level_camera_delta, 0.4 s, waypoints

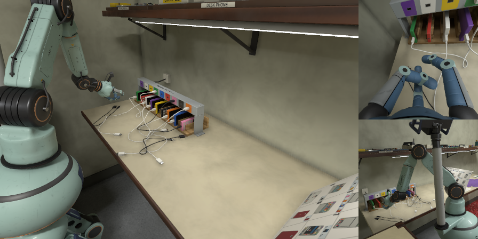R -353 425 1135, 49 54 69, 34 60 -72, 27, tips 0 29 103, 15 9 146, -15 9 147. Base. Camera 536, 0 46 89, 100 -1 0

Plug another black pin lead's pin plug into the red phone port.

R482526497499507555501t500501500i500500500m499500500 B499499500
